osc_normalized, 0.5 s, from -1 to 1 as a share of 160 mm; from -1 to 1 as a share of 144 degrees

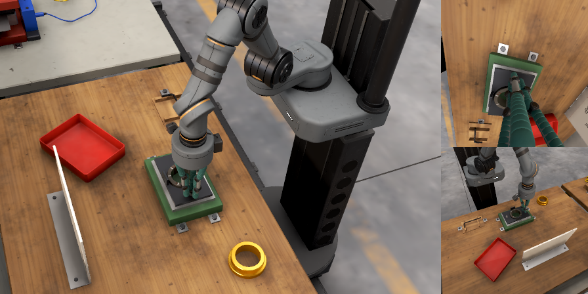R 480 202 71, -1 0 -100, 54 84 0, 12. Base. Camera 820 1041 1209, -30 -61 -73, -92 38 6

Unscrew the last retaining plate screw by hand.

[-0.003, 0.002, 0.005, -0.002, 0.002, -0.071, 0.58, 0.000, 0.000, 0.000]
